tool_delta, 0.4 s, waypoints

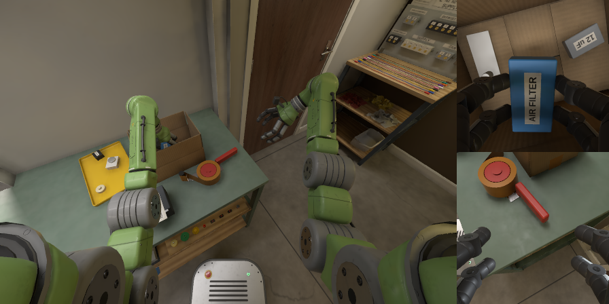R 152 502 507, -64 77 -3, -5 0 100, 85, tips 19 -50 147, 18 50 146, -18 50 146, -18 -50 146. L -279 584 467, -2 99 14, 96 -1 27, 39, tips 18 27 146, 18 -28 146, -18 -28 146, -18 28 146. Base. Head 0 52. Camera 1562, 0 79 61, 100 0 0

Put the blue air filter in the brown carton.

R500499499500500500501t500500500i500500500m500500500r500500500 L481499572501484500485t500486495i500521493m500520494r500480494 B500500500 E499500
